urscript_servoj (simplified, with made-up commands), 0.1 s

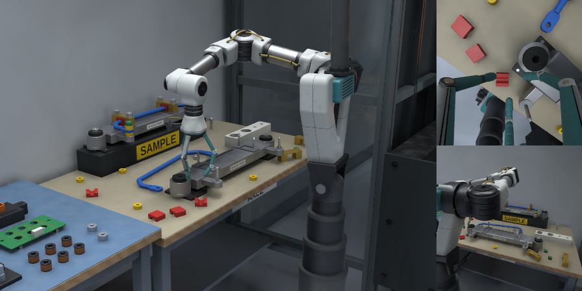R joints 104 6 -105 94 -79 76 -7, 417 133 923, 0 0 -100, 4 -100 0, 58, tips 0 -35 199, 31 18 200, -30 18 200. Torso joints 339. Base. Camera -558 1728 1648, 46 -83 -32, -87 -49 0
servoj([1.8216, 0.1080, -1.8352, 1.6352, -1.3856, 1.3227, -0.1300])
rq_move(171)
set_thumb([0.000, -0.035, 0.199])
set_index([0.031, 0.018, 0.200])
set_middle([-0.030, 0.018, 0.200])
set_torso([0.339])
set_base([0.000, 0.000, 0.0000])

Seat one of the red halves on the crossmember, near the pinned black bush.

servoj([1.7882, 0.0851, -1.8282, 1.6768, -1.4287, 1.3141, -0.4376])
